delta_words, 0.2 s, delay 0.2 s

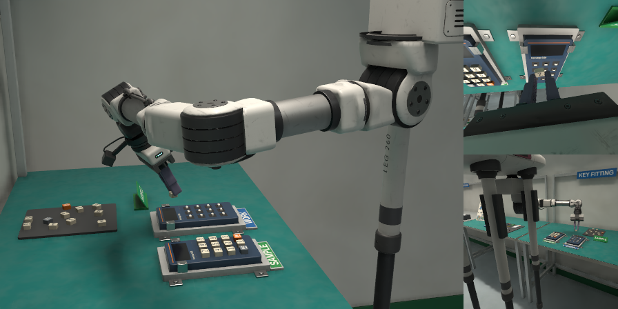R -129 409 1193, 42 88 22, -46 0 89, 17. Base. Camera 508, 0 27 96, 100 0 0

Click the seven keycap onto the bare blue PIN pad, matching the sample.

R right 35 down 25 away 4 cw 15 close 17 B500500500
